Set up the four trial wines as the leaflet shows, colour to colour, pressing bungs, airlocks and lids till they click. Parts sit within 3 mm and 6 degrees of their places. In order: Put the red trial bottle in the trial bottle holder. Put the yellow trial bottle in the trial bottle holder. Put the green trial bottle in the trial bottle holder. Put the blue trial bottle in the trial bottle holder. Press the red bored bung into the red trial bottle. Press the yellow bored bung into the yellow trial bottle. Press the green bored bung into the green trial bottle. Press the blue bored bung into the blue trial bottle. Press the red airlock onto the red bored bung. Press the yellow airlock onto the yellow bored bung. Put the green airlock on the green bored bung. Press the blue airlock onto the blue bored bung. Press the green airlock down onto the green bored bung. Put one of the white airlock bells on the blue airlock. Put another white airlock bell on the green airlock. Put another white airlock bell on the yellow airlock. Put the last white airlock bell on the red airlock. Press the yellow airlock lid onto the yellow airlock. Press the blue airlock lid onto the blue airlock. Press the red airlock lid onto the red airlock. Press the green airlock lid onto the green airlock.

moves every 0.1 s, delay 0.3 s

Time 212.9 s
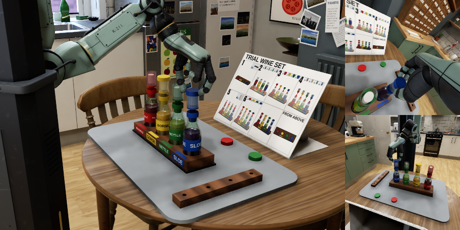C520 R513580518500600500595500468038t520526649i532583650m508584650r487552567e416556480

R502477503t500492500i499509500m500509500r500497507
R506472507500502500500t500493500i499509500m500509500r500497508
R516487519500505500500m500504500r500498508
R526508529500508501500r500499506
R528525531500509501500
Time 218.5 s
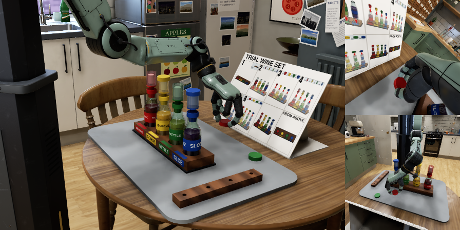C520 R543616555501600500580500440033t520528648i531581650m507581649r487550570e453544514

R465465512500487501500
R459469514499485501500
R456473516499483500500
R454477516500482500500
R453478515500482501500
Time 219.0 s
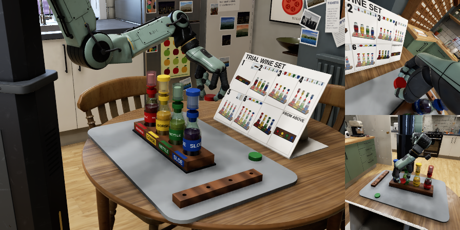C520 R525594561501600500591500459033t520528648i531581650m507581649r487551567e439551506

R453478515500482501500
R453479516500482501500
R453479517499482501500
R453479517499482501500
R457482515500484501500
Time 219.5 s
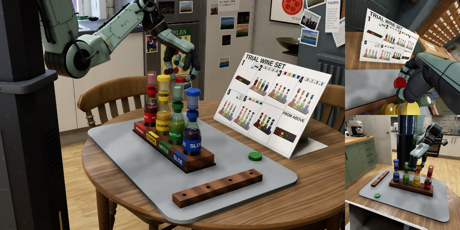C520 R502583568501600501599499489033t520528648i531581650m507581649r487551567e429554499

R462486513500486502500
R476495509500490502500
R490506504
R498508501
hold
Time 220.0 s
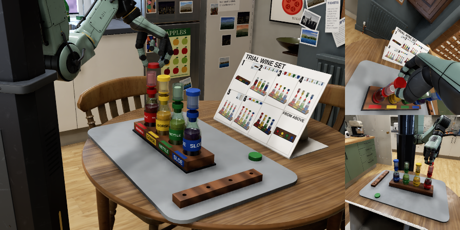C520 R480573576501600500598499518033t520528648i531581650m507581649r487551567e423555495

hold
hold
R498501501501500495500
R496504501502500489500
R495506500502499489500
R497505499502499493500
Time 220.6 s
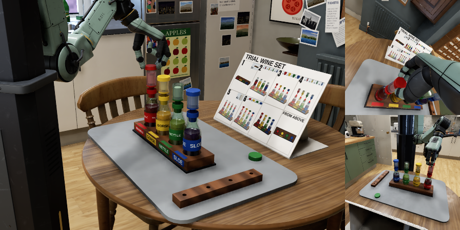C520 R479575577501600500598499519033t520528648i531581650m507581649r487551567e421556493

R500503499501500497500
R502502500
R503502501500500502500
R504501501499500505500
R504501501498500509500
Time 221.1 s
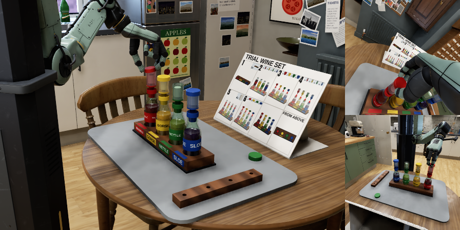C520 R478578576514599503597485520033t520528648i531581650m507581649r487551567e419556488

R503502501498500511500
R502502500499500507500
R500502500
hold
hold
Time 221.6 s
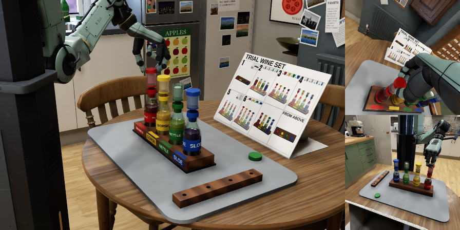C520 R479579577501600501598499520033t520528648i531581650m507581649r487551567e421556492

hold
hold
R500506500
R500511500
R499509499
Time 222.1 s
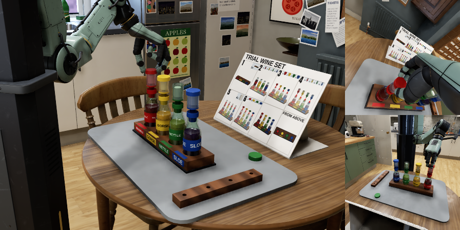C520 R479579577501600500598499520033t520528648i531581650m507581649r487551567e421556492

R499508499499500501500
hold
hold
R500507500
R500502500
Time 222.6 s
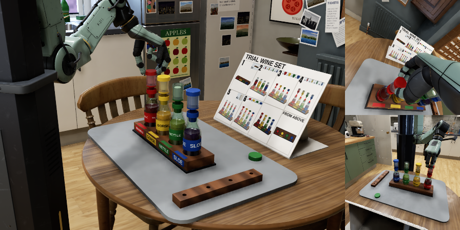C520 R479580577501600501598499520033t519529648i531581650m507581649r487551567e421556492

R500498500
R500498500
R500498500
hold
hold
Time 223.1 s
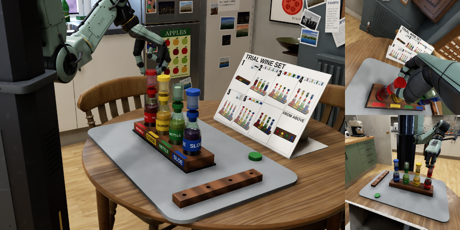C520 R479580577500600500598500520033t519528648i531581650m507581649r487551567e421556492

hold
hold
R500499500t503530491i498484496m500486495
R500500500t501510498i499495499m500495499
Rt500499500i500501500m500501500
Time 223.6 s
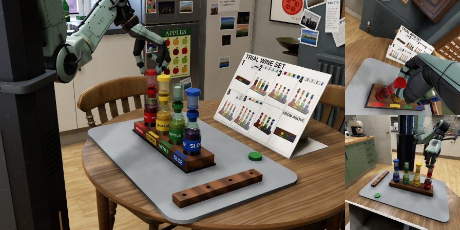C520 R479580577500600500598500520033t519528648i531581650m507581649r487551567e421556492

hold
R500496500i500501500
R500492500t500500499i500501500m500501500
R500488500t500498500i500503500m500503500
R500485500t500494500i500507500m500507500r500499503
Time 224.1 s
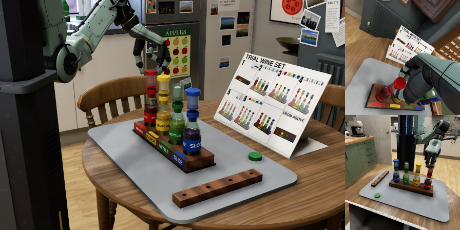C520 R479580577500600500598500520038t519526648i531582650m507583650r487551567e421556492

R503474500t500493501i500509500m501509500r500497507
R510467499500499500500t500493501i500509500m501508500r500497508
R527476498500497500500t500496500r500498508
R543492497500495500500r500500506
R549509495500494500500
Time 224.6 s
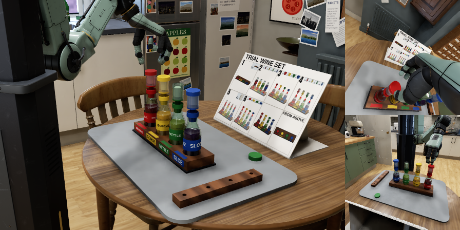C520 R480569577500600500598500520051t519520649i531590650m507591650r487549572e423555496

R549522493500494500500
R546529488500494499500
R544531484500495499500t500501500
R541532480501495499500
R540531477501494499500
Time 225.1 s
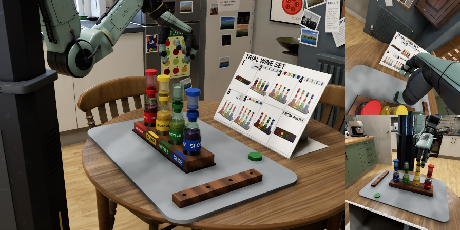C520 R503571574499600500595501530058t519517648i531594650m508594650r487548579e430554500

R538532473500495499500
R536532470500495499500
R534532469501495499500
R534531468501495499500
R533531467500494499500
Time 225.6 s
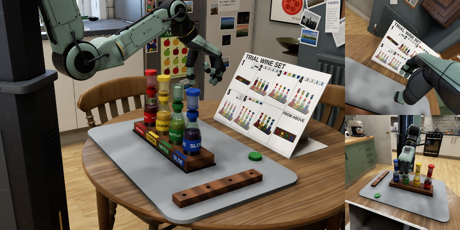C520 R525588562499600499592501540057t519518648i531594650m508594650r487548579e434554495

R534531467500494498500
R534532468500495499500
R533532468500495499500
R533532468500495499500
R533532468500495499500
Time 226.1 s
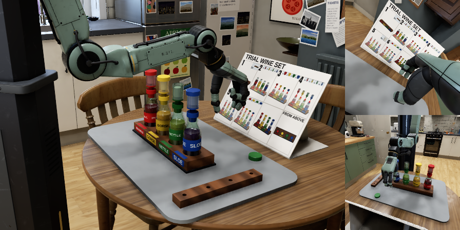C520 R546607543499600500586501551057t519518648i531594650m508594650r487548579e443552491

R529529471500495499500
R524526476500496499500
R514521486
R505516495
R499509499
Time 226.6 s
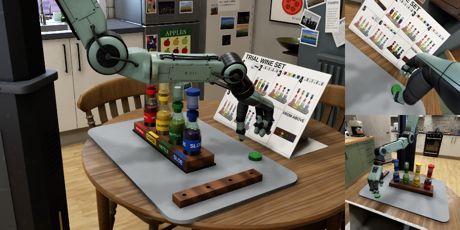C520 R561622528499600500581500559057t519518648i531594650m508594650r487548579e456548489

R499502500
hold
hold
R500507500t500502500i500498500m500498500
R500513500t500503500
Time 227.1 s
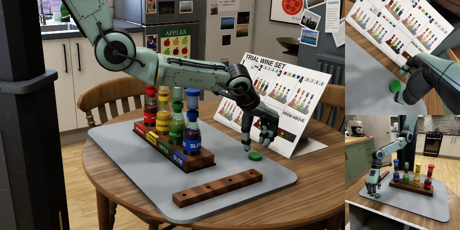C520 R564627526500600500581500559057t519518648i531594650m508594650r487548579e461546489

R500517500t501510499i500494499m500495499r500500498
R500518500t501500500i500499500m501500500r500500501
R499514499t500506499i500495499m500496499r500500499
R500508499t499496500i500501500m500501500r500500501
R500504500
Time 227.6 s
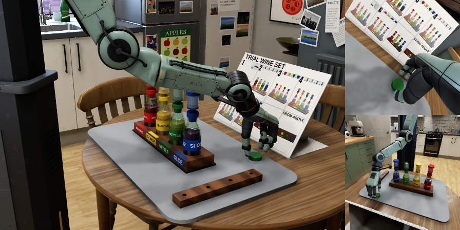C520 R564634525500600500581500559047t520525648i531590650m508590649r487548578e464544489

Rt500496501m500502501r500500501
hold
Ri500502500
Rt500502500i500499500m500498500
Rt500505500i500496500m500495500
hold
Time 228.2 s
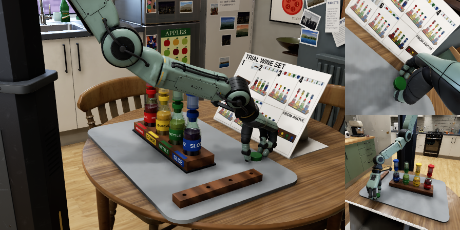C520 R564636525500600500581500559051t519521649i531591650m508591650r487548580e465544489

Rt500505500i500496500m500495500
Rt500505500i500496500m500495500
Ri500496500m500495500
Rt500505500i500496500m500495500
Rt500501500i500496500m500499500
Ri500496500
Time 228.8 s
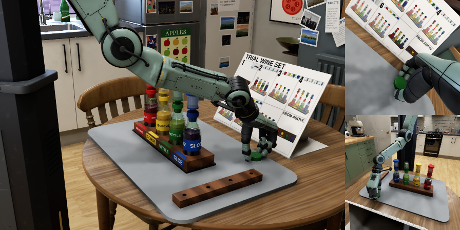C520 R564636525500600500581500559040t519525649i531585650m508584650r487548580e465544489

Rt501509498i500498499m500496498
Rt502525494i499491498m500488496r500500497
Rt504539487i498484495m499482493r500500496
R500500500t504541486i497481495m499481493
R500495500i497480494m499481492r500500497
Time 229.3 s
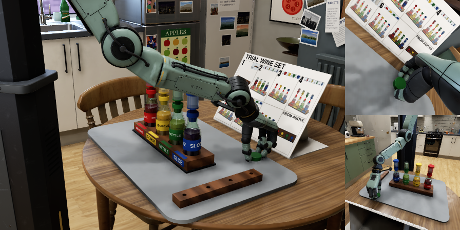C520 R564636525500600500581500559037t519526649i531582650m508582650r487548580e465544489

R500487500r500500497
R499474501500499500500r500500497
R498463501r500500497
R495456503r500501497
R492452505500499500500
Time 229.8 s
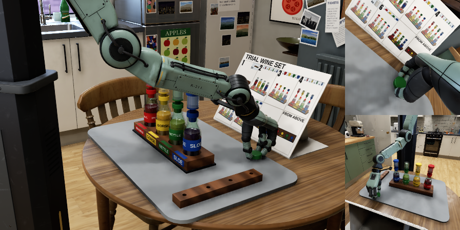C520 R564632525500600500581500559033t520529648i531582650m507581649r487549574e462545489

R485452509500497501500r500501497
R479453512500496501500
R473456516500495501500
R467460519500494501500t503538486r500501498
R463465522500493501500
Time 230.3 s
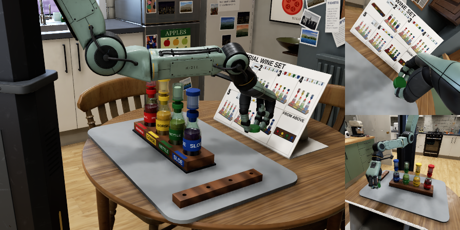C520 R560610528501600500579499561033t520529648i531582650m507581649r487550570e454549488

R460469523500493501500
R457472522500493501500
R456473520500493502500
R454473515500492502500
R453473509500492501500
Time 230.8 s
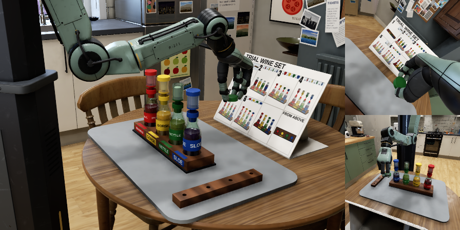C520 R539588539501600500571499570033t519529648i531582650m507581649r487551567e440553488

R453474499500492501500
R453477489500492502500
R458488484501493502500
R466501484500495501500
R479510490500497501500
